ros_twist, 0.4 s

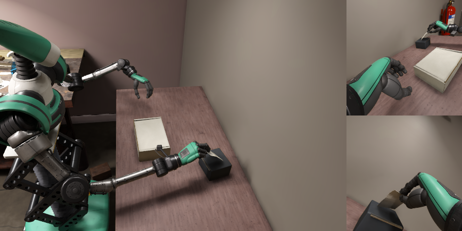R 733 -238 1014, 88 18 -43, 43 7 90, 0, tips 14 40 124, 23 49 125, 6 54 125, -10 42 56, -22 42 51. L 498 224 1010, 5 -49 -87, -89 37 -27, 40, tips 15 -19 124, 21 -74 126, 4 -74 126, -12 -75 121, -28 -77 109. Base. Camera 404 -933 1805, 18 76 -63, 98 -19 6

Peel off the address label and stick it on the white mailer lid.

right_twist: {linear: {x: -0.003, y: -0.001, z: 0.026}, angular: {x: 0.00, y: 0.00, z: 0.00}}
right_gripper: {position: 0.000}
right_thumb: {thumb_x: 0.000, thumb_y: 0.000, thumb_z: 0.000}
right_index: {index_x: 0.000, index_y: 0.000, index_z: 0.000}
right_middle: {middle_x: 0.000, middle_y: 0.000, middle_z: 0.000}
right_ring: {ring_x: 0.000, ring_y: 0.000, ring_z: 0.000}
right_little: {little_x: 0.000, little_y: 0.000, little_z: 0.000}
left_twist: {linear: {x: 0.000, y: 0.000, z: 0.000}, angular: {x: 0.00, y: 0.00, z: 0.00}}
left_gripper: {position: 0.040}
left_thumb: {thumb_x: 0.000, thumb_y: 0.000, thumb_z: 0.000}
left_index: {index_x: 0.000, index_y: 0.000, index_z: 0.000}
left_middle: {middle_x: 0.000, middle_y: 0.000, middle_z: 0.000}
left_ring: {ring_x: 0.000, ring_y: 0.000, ring_z: 0.000}
left_little: {little_x: 0.000, little_y: 0.000, little_z: 0.000}
cmd_vel: {linear: {x: 0.000, y: 0.000}, angular: {z: 0.000}}
